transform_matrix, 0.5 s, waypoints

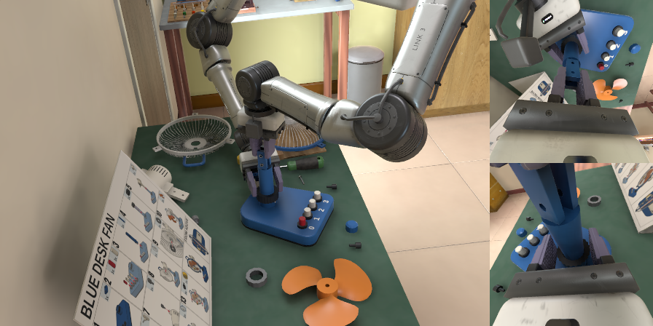R 321 -28 84, 41 88 -25, 91 -42 0, 55. L 323 -28 192, -1 0 -100, -46 89 0, 21. Base. Camera 898 769 812, -45 -70 -55, -80 59 -9
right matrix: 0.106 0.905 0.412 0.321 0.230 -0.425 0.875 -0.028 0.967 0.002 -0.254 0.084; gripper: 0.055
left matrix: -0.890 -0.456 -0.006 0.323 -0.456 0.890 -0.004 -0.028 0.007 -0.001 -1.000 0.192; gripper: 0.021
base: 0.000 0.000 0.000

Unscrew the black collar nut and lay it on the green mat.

right matrix: -0.096 0.933 -0.346 0.323 0.242 0.360 0.901 -0.029 0.965 0.003 -0.261 0.084; gripper: 0.067
left matrix: -0.886 -0.463 0.002 0.324 -0.463 0.886 -0.004 -0.026 0.000 -0.004 -1.000 0.189; gripper: 0.000
base: 0.000 -0.001 0.000
